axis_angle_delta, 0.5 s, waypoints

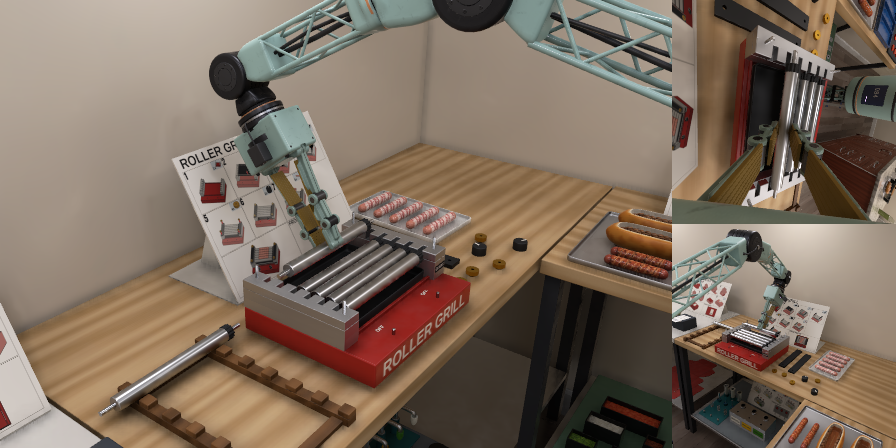R 875 150 139, -59 0 -81, -81 -1 59, 23. Base. Camera 195 1043 688, 54 -73 -42, -80 -60 1

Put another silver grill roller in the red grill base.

position: 0.0 0.0 -1.0; gripper: 0.0
